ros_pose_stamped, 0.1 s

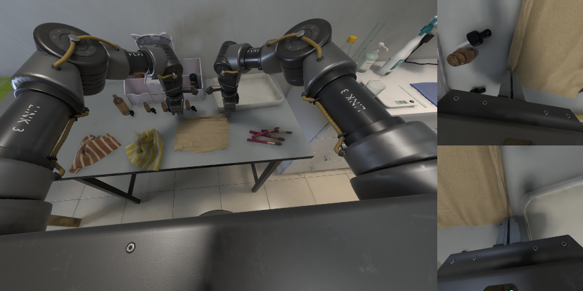R 635 -97 23, 0 -1 -100, 100 1 0, 2. L 635 130 22, 0 0 -100, -100 -1 0, 2. Base. Head -5 58. Camera 119 -6 560, 53 -5 -85, -9 -100 0
right_pose: {position: {x: 0.6349, y: -0.0965, z: 0.0230}, orientation: {x: 0.703, y: 0.711, z: -0.002, w: 0.002}}
right_gripper: {position: 0.0021}
left_pose: {position: {x: 0.6351, y: 0.1301, z: 0.0220}, orientation: {x: 0.710, y: -0.704, z: 0.001, w: 0.001}}
left_gripper: {position: 0.0020}
base: {forward: 0.0000, left: 0.0000, turn_left: 0.000}
head: {pan: -0.089, tilt: 1.011}

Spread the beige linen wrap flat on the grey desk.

right_pose: {position: {x: 0.6349, y: -0.0966, z: 0.0229}, orientation: {x: 0.703, y: 0.711, z: -0.002, w: 0.002}}
right_gripper: {position: 0.0041}
left_pose: {position: {x: 0.6341, y: 0.1301, z: 0.0218}, orientation: {x: 0.710, y: -0.704, z: 0.000, w: 0.001}}
left_gripper: {position: 0.0000}
head: {pan: -0.090, tilt: 1.010}
